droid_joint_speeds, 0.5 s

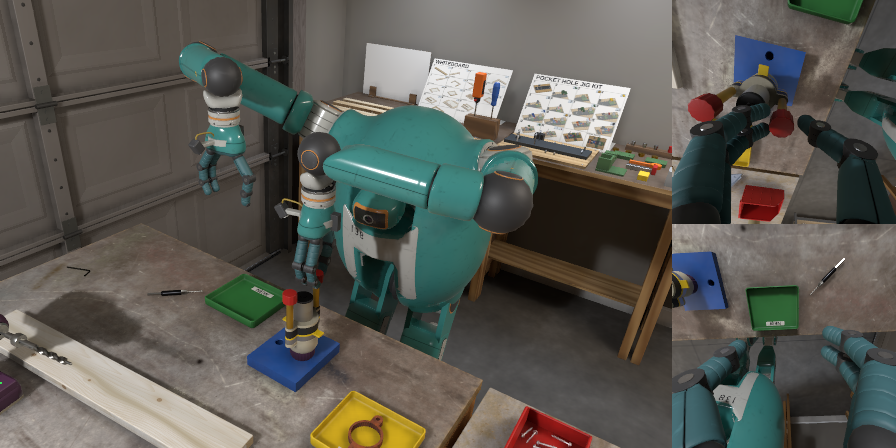R joints 123 80 -86 114 119 -93 151, 384 -222 271, 0 0 -100, -1 -100 0, 79, tips 0 -49 145, 12 48 146, -12 48 147. L joints 106 43 -70 101 -78 94 -89, 413 27 187, 0 0 -100, -99 -14 0, 28, tips 0 23 145, 12 -22 146, -12 -22 146. Torso joints 472. Base. Camera 1101 511 721, -75 -48 -45, -56 83 4

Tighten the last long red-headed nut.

[0.00, 0.00, 0.00, 0.00, 0.00, 0.00, 0.00, 0.37, 0.000, 0.000, 0.000, 0.000, 0.000, 0.000, 0.000, 0.000, 0.000, 0.12, 0.04, -0.17, 0.00, 0.09, -0.14, 2.18, 0.77, 0.000, 0.000, 0.000, 0.000, 0.000, 0.000, 0.000, 0.000, 0.000, 0.000, 0.000, 0.000, 0.000]
